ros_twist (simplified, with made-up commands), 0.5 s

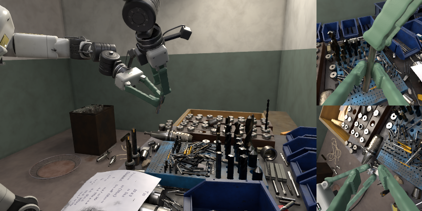R 560 -390 1080, 47 45 -76, -7 -84 -54, 36. L 569 -349 1025, 36 -79 -49, -93 -30 -21, 12. Camera 211 -938 1169, 51 83 -23, 85 -53 -3

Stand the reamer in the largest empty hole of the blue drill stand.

right_twist: {linear: {x: 0.022, y: 0.021, z: -0.035}, angular: {x: 0.01, y: -0.02, z: 0.00}}
right_gripper: {position: 0.036}
left_twist: {linear: {x: 0.001, y: 0.000, z: 0.000}, angular: {x: 0.00, y: 0.00, z: 0.00}}
left_gripper: {position: 0.000}
